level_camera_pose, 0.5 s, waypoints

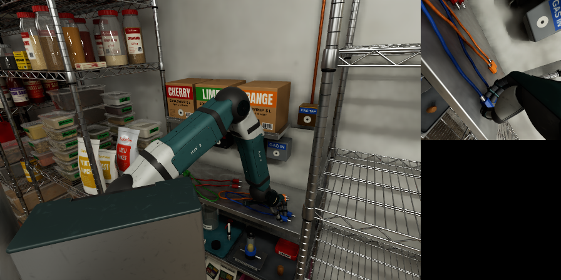R 269 665 773, 32 94 -10, 52 -9 85, 19, tips 15 31 123, 24 65 125, 6 65 125. Base. Camera 1513, -2 37 93, 100 4 0
R567666443532594490552491585019t500500500i500500500m500500500 B500500500

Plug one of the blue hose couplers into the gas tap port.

R570667447561579495527485595023t500497501i500500501m500502501
